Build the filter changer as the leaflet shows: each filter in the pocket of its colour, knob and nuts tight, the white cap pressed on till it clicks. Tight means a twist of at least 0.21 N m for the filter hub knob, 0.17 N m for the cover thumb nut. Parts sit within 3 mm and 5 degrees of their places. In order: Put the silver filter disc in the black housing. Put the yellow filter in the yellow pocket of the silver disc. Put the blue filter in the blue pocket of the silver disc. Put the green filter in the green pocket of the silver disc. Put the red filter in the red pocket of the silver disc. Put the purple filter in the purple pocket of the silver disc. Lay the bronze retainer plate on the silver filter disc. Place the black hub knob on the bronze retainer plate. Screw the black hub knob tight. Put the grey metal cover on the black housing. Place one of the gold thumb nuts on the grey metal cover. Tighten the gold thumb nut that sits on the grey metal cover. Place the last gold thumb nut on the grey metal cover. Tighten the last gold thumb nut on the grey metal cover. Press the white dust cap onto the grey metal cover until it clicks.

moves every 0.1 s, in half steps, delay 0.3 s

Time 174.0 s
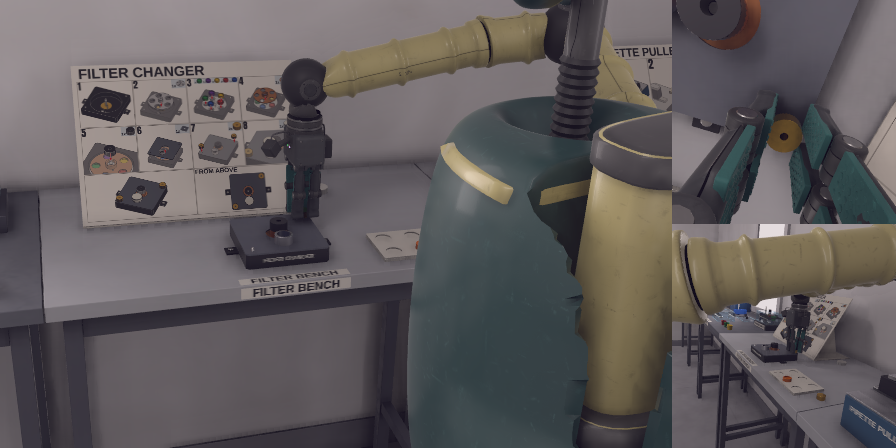C525 R491669636499600500494500600022e608587652

R499498499500602500500
R499498499500602500500e497482494
R499498499501604501500
R499498499501606501500
R499498499500606500500
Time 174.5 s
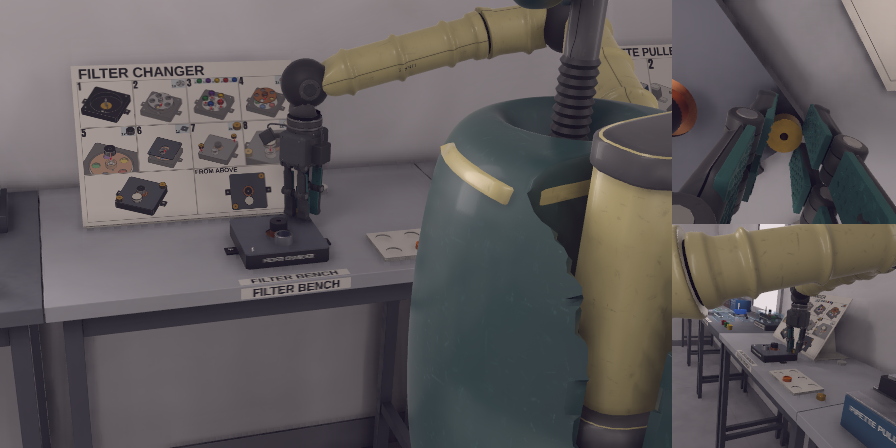C525 R491669636499600500572500570022e607582651

R499498499500604500500
R499498499500604500500e495476490
R499498499500578500500
R499498499500536500500
hold
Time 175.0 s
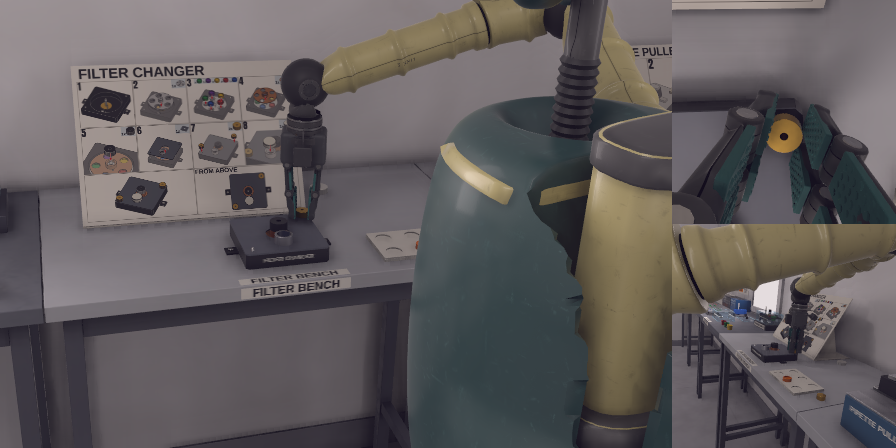C525 R491669636499600500598501478022e605575648

hold
R499498499500492500515
R499498499500478500509
R500500500500444500500
R500500500500410500500
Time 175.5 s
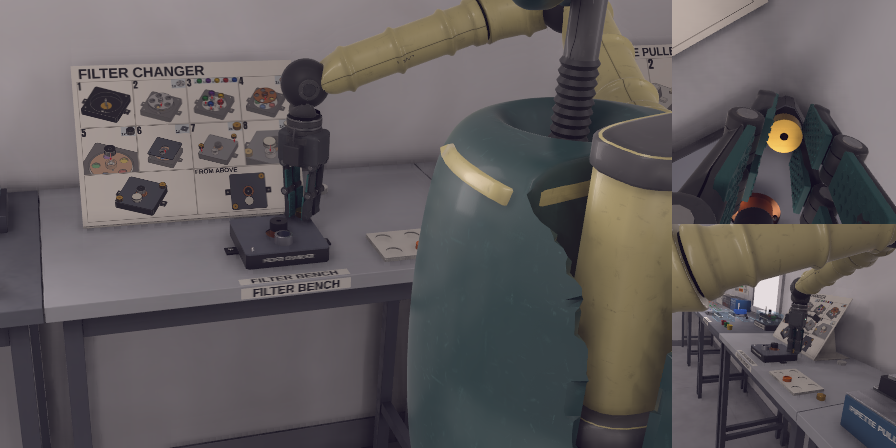C525 R491670636499600500589501454022e605574648

R501500499500396500500e511532512
R501500499500394500500
R500500500500396500500
R499500499500394500500
R500500500500396500500
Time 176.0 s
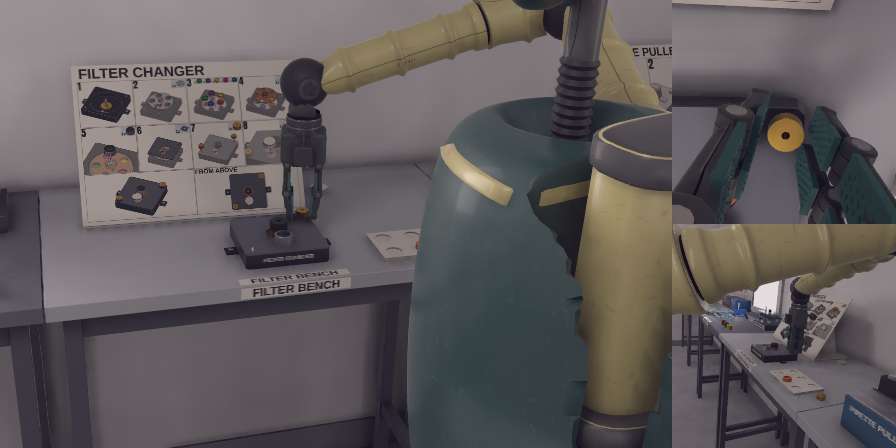C525 R491669636499600500598501521031e607580650

R500500500500398500500e503526508
R500500500500398500500
R500500500500398500500
R500500500500400500500
R499500499500400500500e503520506
